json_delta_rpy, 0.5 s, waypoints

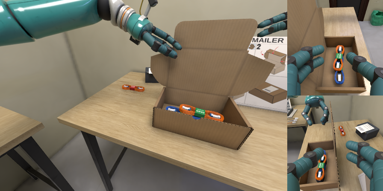R 591 -161 287, 8 91 -40, 100 -9 0, 38, tips 0 -28 146, 12 26 146, -12 27 146. L 531 62 230, 2 -87 -49, -100 2 -8, 38, tips 0 28 146, 12 -27 147, -12 -27 147. Base. Head 20 30. Camera 193 31 271, 82 29 -50, 34 -94 0

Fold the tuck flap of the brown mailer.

{"right": {"position": {"x": 0.1, "y": 0.0, "z": 0.1}, "index": {"index_x": 0.0, "index_y": 0.0, "index_z": -0.3}, "middle": {"middle_x": 0.0, "middle_y": 0.3, "middle_z": 0.0}}, "left": {"position": {"x": 60.2, "y": 36.7, "z": 55.3}, "rotation": {"roll": -5.0, "pitch": 4.7, "yaw": 3.2}, "thumb": {"thumb_x": 0.0, "thumb_y": 0.0, "thumb_z": 0.1}, "index": {"index_x": 0.0, "index_y": 0.2, "index_z": 0.1}, "middle": {"middle_x": 0.0, "middle_y": 0.2, "middle_z": 0.2}}, "base": {"forward": 0.1, "left": 0.0, "turn_left": 0.0}}
